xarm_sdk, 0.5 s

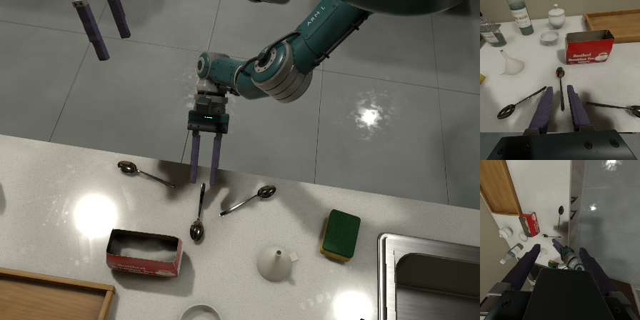R 372 -66 1204, 2 46 -89, -76 -58 -31, 80. L 330 156 977, 52 59 -61, 75 -67 0, 28. Camera 598 542 1854, -35 -37 -86, -80 60 7
right.set_servo_cartesian([372.3, -65.5, 1204.3, -160.6, 19.6, -45.9])
right.set_gripper_position(850)
left.set_servo_cartesian([329.5, 156.4, 976.8, -179.7, -52.1, 48.0])
left.set_gripper_position(302)

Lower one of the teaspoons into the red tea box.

left.set_servo_cartesian([343.3, 169.5, 941.0, -179.7, -52.0, 47.9])
